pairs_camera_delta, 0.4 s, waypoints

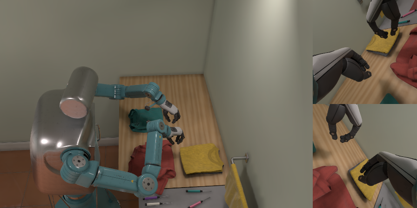R 98 198 1664, 7 70 71, 90 -36 26, 9, tips 15 35 124, 21 58 126, 4 59 125. L 83 92 1769, 7 70 71, -95 -17 25, 9, tips 15 -35 124, 21 -59 125, 4 -60 125. Base. Camera 2220, 2 -71 -71

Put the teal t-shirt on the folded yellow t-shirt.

R: position x=+4 y=-7 z=+6 rotation rx=+0.0 ry=+1.8 rz=+1.8 grip=-3 thumb thumb_x=+0 thumb_y=+1 thumb_z=+0 index index_x=+0 index_y=-2 index_z=+0 middle middle_x=+0 middle_y=-1 middle_z=+0 | L: position x=+6 y=-3 z=+3 rotation rx=+0.0 ry=-1.8 rz=-1.8 grip=-6 thumb thumb_x=+0 thumb_y=-2 thumb_z=-1 index index_x=+0 index_y=+3 index_z=-1 middle middle_x=+0 middle_y=+2 middle_z=+0 | base forward=+0 left=+0 turn_left=+0.0
